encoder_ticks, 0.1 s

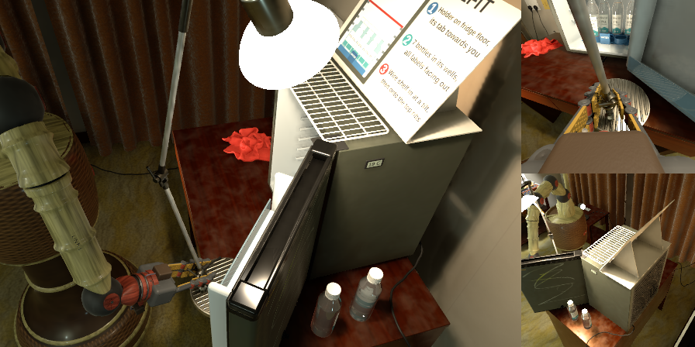R joints 88 40 48 67 -102 -64 29, 295 -583 851, 88 1 -47, 1 -100 0, 27. Torso joints 267. Base. Camera 23 -1123 1780, 46 56 -69, 80 -59 5
3049,2499,2590,2813,891,1318,2373,27,267,0,0,2048

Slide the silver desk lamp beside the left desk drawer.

3021,2446,2633,2862,1002,1363,2335,0,267,0,0,2048
